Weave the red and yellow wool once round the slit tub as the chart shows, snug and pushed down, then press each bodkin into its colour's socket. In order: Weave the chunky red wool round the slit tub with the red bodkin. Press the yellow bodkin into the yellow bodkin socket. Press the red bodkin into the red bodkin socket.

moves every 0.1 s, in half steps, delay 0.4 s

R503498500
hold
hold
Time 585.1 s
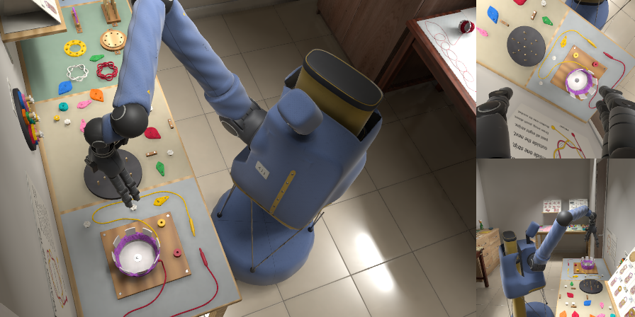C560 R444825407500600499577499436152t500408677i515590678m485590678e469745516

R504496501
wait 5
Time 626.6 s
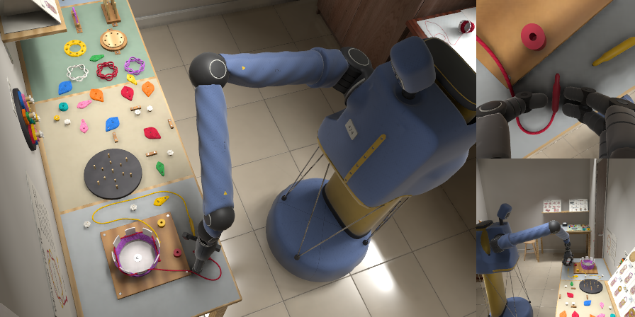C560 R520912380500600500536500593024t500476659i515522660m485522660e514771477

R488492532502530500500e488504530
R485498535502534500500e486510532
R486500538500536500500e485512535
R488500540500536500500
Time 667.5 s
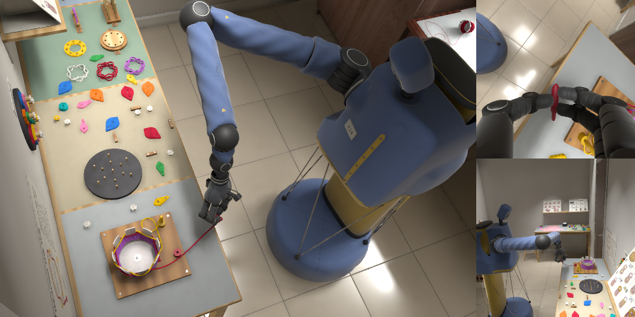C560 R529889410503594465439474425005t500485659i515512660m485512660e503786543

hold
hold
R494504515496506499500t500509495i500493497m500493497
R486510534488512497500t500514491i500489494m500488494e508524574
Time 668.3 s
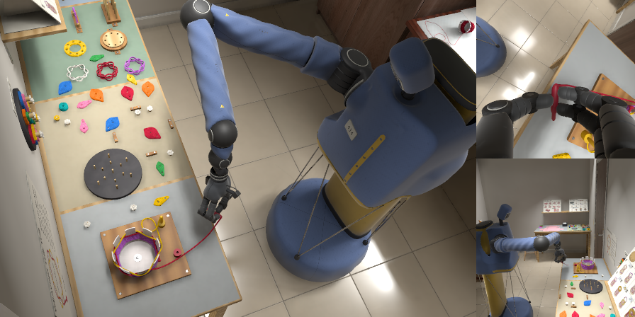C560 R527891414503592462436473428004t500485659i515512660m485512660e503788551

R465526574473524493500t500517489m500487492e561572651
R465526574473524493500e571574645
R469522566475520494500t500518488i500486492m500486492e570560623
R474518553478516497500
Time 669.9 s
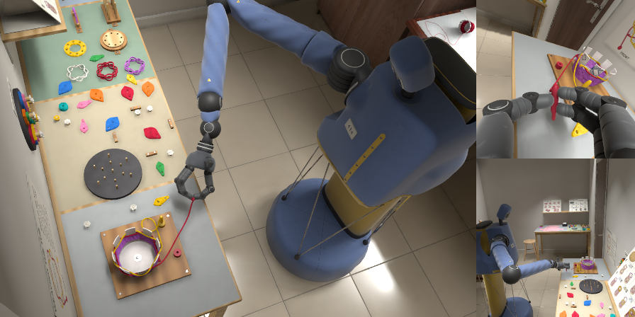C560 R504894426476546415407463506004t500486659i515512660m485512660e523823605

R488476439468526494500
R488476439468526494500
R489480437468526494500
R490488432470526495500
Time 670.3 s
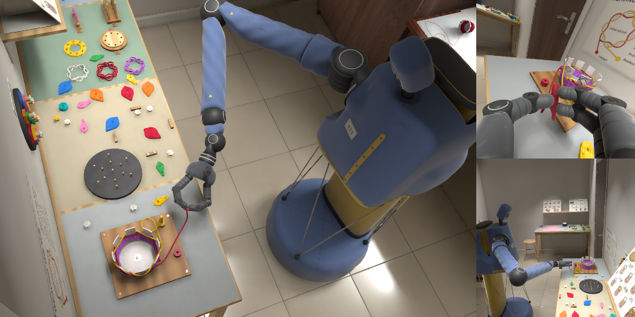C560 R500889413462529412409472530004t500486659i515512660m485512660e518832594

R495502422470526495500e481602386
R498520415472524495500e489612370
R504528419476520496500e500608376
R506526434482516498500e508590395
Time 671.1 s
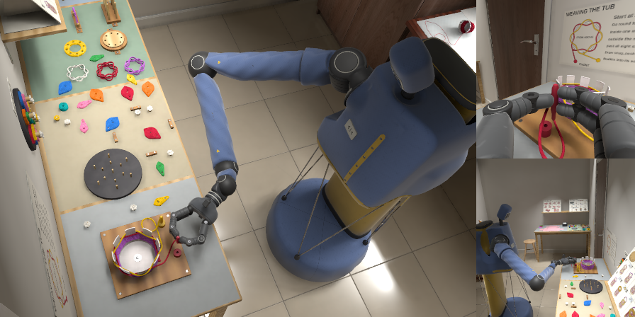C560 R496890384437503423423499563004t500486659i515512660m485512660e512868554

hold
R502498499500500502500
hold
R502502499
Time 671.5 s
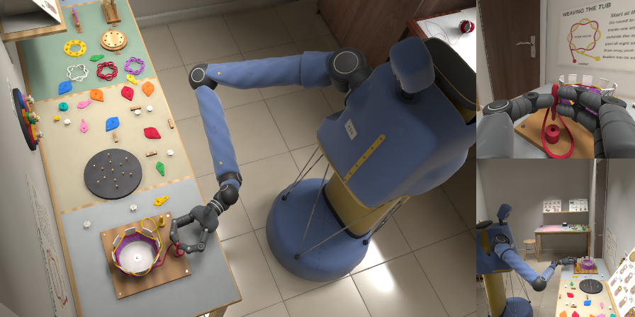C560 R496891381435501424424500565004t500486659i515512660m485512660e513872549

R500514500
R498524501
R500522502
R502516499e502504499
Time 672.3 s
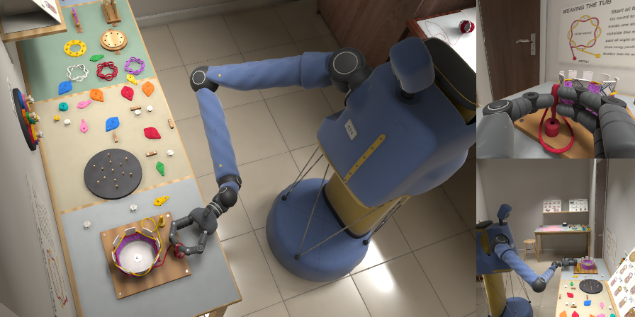C560 R496896382435500424424500565004t500486659i515512660m485512660e514875549

R502506499
R502514499
R502514500i500484491m500484491
R502514500
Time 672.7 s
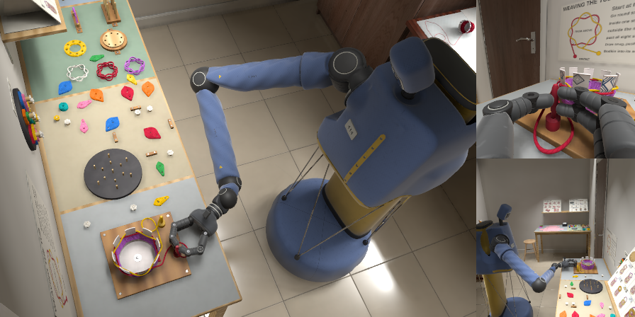C560 R496899382435500424424500565004t500486659i515512660m485512660e514876548

R500516498
R500516498
R502516500
hold
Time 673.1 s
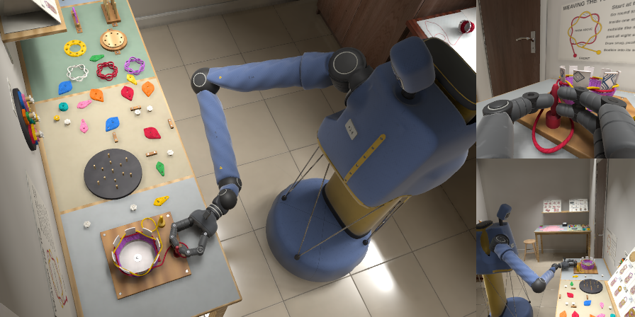C560 R496900382435500424424500565004t500485659i515512660m485512660e515877548

R502512500
R502510500
hold
hold
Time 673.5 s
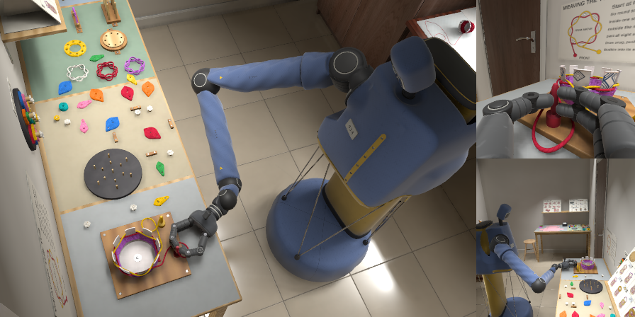C560 R496901381435500424424500565003t500486659i515511660m485511660e515877548

R502506500t500517488i500486492m500487492
R502502500t500507495i500496496m500496496
R502500500t500495500i500507499m500507499
R503500503t500491500i500511500m500511500e497494503
R517496516t500489500i500512501m500512501e501496513
R532488531t500491500i500507501m500508501e506500526
R539476541t500497499m500503500e506498532
R537460540t500501500e504490534
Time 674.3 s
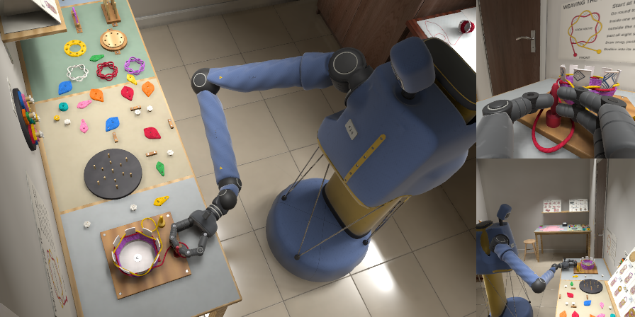C560 R496901382435500424424500565007t500484658i515513659m485513659e515877549

R533436533e498480533
R528418528e495472530
R525420523e493472527
R520436517e493476519
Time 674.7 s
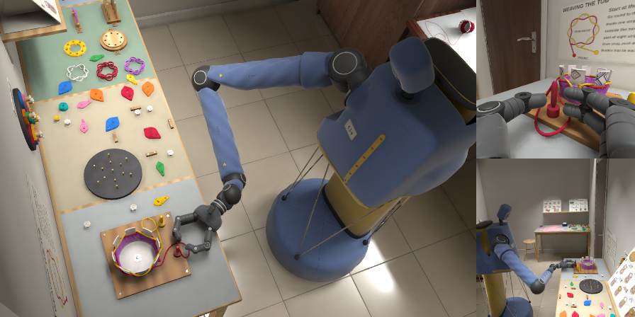C560 R502898389435500424424500565026t500474658i515523660m485523660e516876555

R512464509
hold
hold
hold
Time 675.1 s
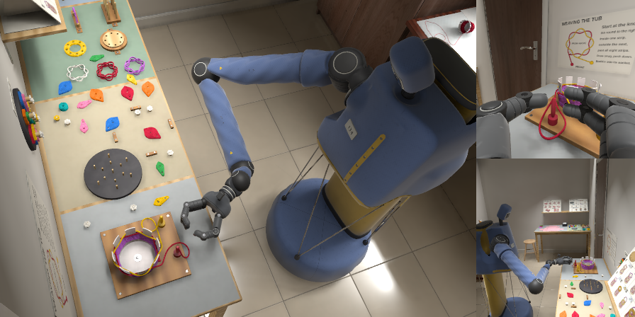C560 R507882395435501424424500565024t500476659i515523660m485523660e514871559

R502498500
hold
hold
hold
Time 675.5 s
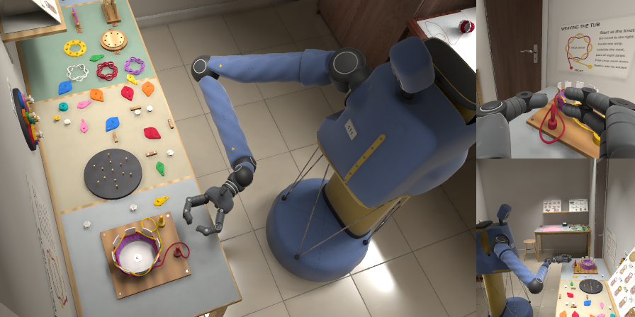C560 R508880396435500424424500565024t500476659i515523660m485523660e514871559

hold
hold
hold
hold
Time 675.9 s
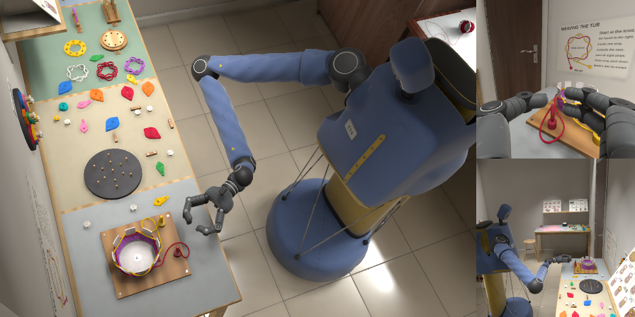C560 R508880396435500424424500565024t500476659i515523660m485523660e514871560

hold
hold
hold
hold
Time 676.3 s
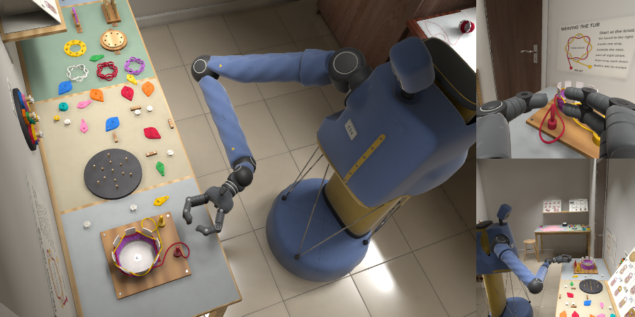C560 R508880396435500424424500565024t500476659i515523660m485523660e514871560

hold
hold
hold
hold
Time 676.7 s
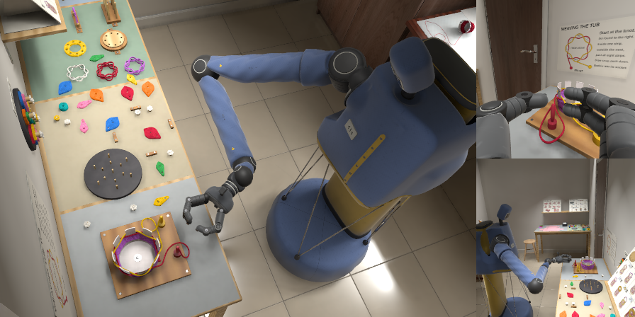C560 R508880396435500424424500565024t500476659i515523660m485523660e514871560

done
